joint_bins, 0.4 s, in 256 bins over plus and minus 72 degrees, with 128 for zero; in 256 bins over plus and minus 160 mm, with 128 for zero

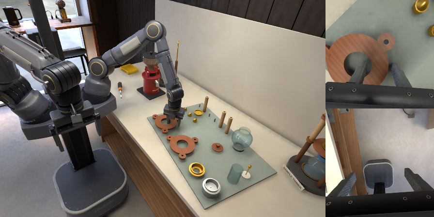R joints -33 38 -14 75 -11 76 25, 511 -57 318, 0 0 -100, 0 -100 0, 110. L joints 43 41 8 101 -53 38 130, 379 464 35, -8 11 -99, 83 56 0, 54. Torso joints 578. Base. Camera 1010 -125 781, -63 50 -60, 60 80 4

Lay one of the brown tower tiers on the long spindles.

128 128 128 128 128 128 128 255 128 128 128 128 128 128 128 25 128 128 128 128
